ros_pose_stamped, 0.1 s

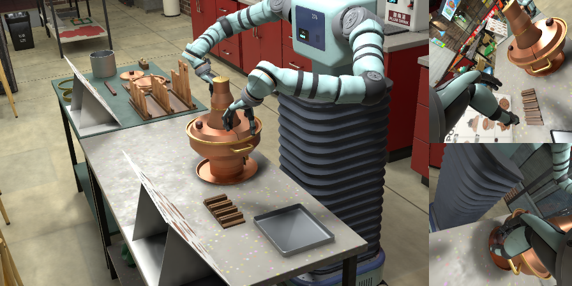R 365 -207 948, 0 0 -100, -44 90 0, 17, tips 12 25 104, 18 56 105, 3 53 104. L 498 291 1050, 0 0 -100, -50 87 0, 68, tips 12 1 105, 18 -79 105, 3 -79 106. Base. Camera 1073 1561 1687, -32 -84 -44, -92 39 -7
right_pose: {position: {x: 0.3649, y: -0.2065, z: 0.9478}, orientation: {x: -0.228, y: 0.974, z: -0.001, w: 0.002}}
right_gripper: {position: 0.0170}
right_thumb: {thumb_x: 0.0123, thumb_y: 0.0250, thumb_z: 0.1038}
right_index: {index_x: 0.0179, index_y: 0.0559, index_z: 0.1053}
right_middle: {middle_x: 0.0034, middle_y: 0.0533, middle_z: 0.1042}
left_pose: {position: {x: 0.4975, y: 0.2909, z: 1.0503}, orientation: {x: -0.259, y: 0.966, z: 0.001, w: 0.002}}
left_gripper: {position: 0.0681}
left_thumb: {thumb_x: 0.0123, thumb_y: 0.0014, thumb_z: 0.1046}
left_index: {index_x: 0.0179, index_y: -0.0793, index_z: 0.1053}
left_middle: {middle_x: 0.0034, middle_y: -0.0794, middle_z: 0.1056}
base: {forward: 0.0000, left: 0.0000, turn_left: 0.000}

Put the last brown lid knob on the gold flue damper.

right_pose: {position: {x: 0.3652, y: -0.2068, z: 0.9669}, orientation: {x: -0.228, y: 0.974, z: -0.002, w: 0.002}}
right_gripper: {position: 0.0022}
right_thumb: {thumb_x: 0.0173, thumb_y: 0.0500, thumb_z: 0.0938}
right_index: {index_x: 0.0170, index_y: 0.0364, index_z: 0.0973}
right_middle: {middle_x: 0.0042, middle_y: 0.0468, middle_z: 0.1012}
left_pose: {position: {x: 0.4980, y: 0.2916, z: 1.0690}, orientation: {x: -0.259, y: 0.966, z: 0.002, w: 0.002}}
left_gripper: {position: 0.0686}
left_thumb: {thumb_x: 0.0124, thumb_y: 0.0012, thumb_z: 0.1046}
left_index: {index_x: 0.0178, index_y: -0.0795, index_z: 0.1053}
left_middle: {middle_x: 0.0035, middle_y: -0.0796, middle_z: 0.1056}
